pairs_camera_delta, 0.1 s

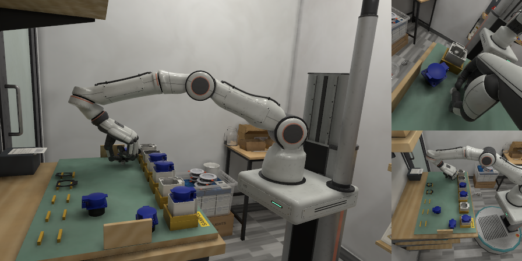R -289 128 1086, -7 95 29, 97 0 24, 0, tips 24 52 155, 26 82 157, 9 61 105, -14 57 94, -30 56 84. Base. Camera 380, 5 -98 -19

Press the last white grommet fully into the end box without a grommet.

position x=+0 y=+0 z=+0 rotation rx=-0.1 ry=+0.0 rz=+0.0 thumb thumb_x=+0 thumb_y=+2 thumb_z=+0 index index_x=+0 index_y=+0 index_z=-1 middle middle_x=+0 middle_y=+0 middle_z=-1 ring ring_x=+0 ring_y=+0 ring_z=+0 little little_x=+0 little_y=+0 little_z=+0 | base forward=+0 left=+0 turn_left=+0.0
